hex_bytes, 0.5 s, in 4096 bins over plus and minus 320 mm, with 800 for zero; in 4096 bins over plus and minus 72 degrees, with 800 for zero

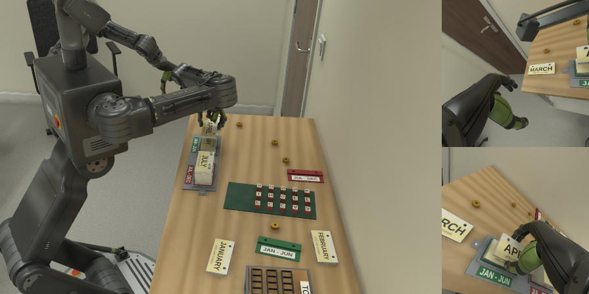R -11 789 1355, 0 100 -6, 99 -1 -11, 51, tips 15 10 124, 24 76 125, 6 77 126, -10 43 56, -22 42 51. L -168 735 1529, -1 100 -1, -82 -1 -58, 73, tips 15 -3 124, 24 -91 125, 7 -91 125, -10 -40 66, -21 -39 60. Base. Camera 880, 2 55 84, 100 -3 0

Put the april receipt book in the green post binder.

80D7FF9218008008009DE8008008008008008008008008008008008008008008008008008008008008003DC800800800800800800800800800800800800800800800800800800
